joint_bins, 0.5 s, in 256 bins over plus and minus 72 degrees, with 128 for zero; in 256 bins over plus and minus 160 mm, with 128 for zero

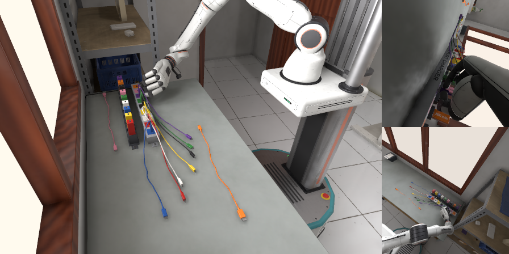R joints 42 57 89 -68 -82 -18, 727 -258 54, 93 -3 -37, 3 100 -1, 1, tips 26 49 155, 27 80 157, 9 64 89, -14 61 80, -31 60 72. Torso joints 566. Base. Camera 825 821 651, -25 -76 -61, -95 31 0

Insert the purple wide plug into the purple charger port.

128 128 128 128 128 128 1 129 137 122 130 120 122 128 128 129 128 128 128 128 127 128 128 128 128 128
